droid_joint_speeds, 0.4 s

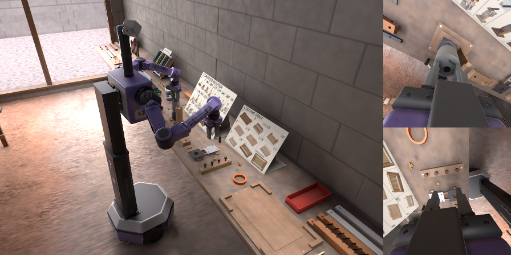R joints 135 116 58 121 27 138 -129, 330 -500 253, 0 0 -100, -100 9 0, 41. L joints 88 43 88 115 -59 -106 119, 436 116 216, 0 0 -100, 24 -97 0, 36. Torso joints 814. Base. Camera -500 -1548 1131, 46 71 -52, 84 -55 -1

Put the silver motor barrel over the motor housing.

[0.00, 0.00, 0.00, 0.00, 0.00, 0.00, 0.00, 0.57, -0.03, 0.00, -0.02, 0.00, -0.06, 0.04, -0.02, 0.73, 0.000, 0.000, 0.000, 0.000]
